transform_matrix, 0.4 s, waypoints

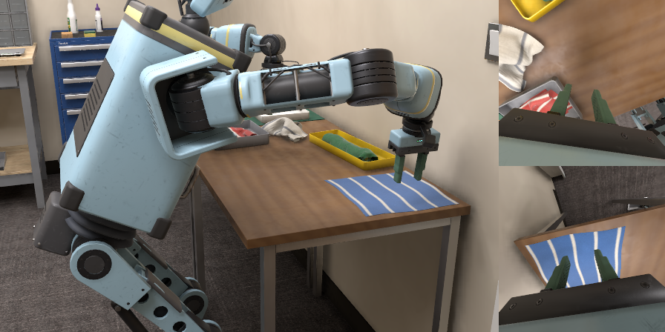R 602 -194 870, -1 13 -99, -100 0 1, 46. L 446 369 919, -7 -10 -99, -59 -80 12, 39. Base. Camera -175 -1351 1381, 28 90 -34, 95 -31 -1
right matrix: -0.003 -1.000 -0.007 0.602 -0.992 0.002 0.126 -0.194 -0.126 0.008 -0.992 0.870; gripper: 0.046
left matrix: 0.807 -0.587 -0.066 0.446 -0.591 -0.800 -0.103 0.369 0.007 0.122 -0.993 0.919; gripper: 0.039
base: 0.000 0.000 0.000

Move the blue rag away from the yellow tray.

right matrix: -0.002 -1.000 -0.004 0.612 -0.993 0.002 0.119 -0.192 -0.119 0.004 -0.993 0.861
left matrix: 0.595 -0.802 -0.050 0.494 -0.803 -0.594 -0.042 0.263 0.004 0.065 -0.998 0.911; gripper: 0.044
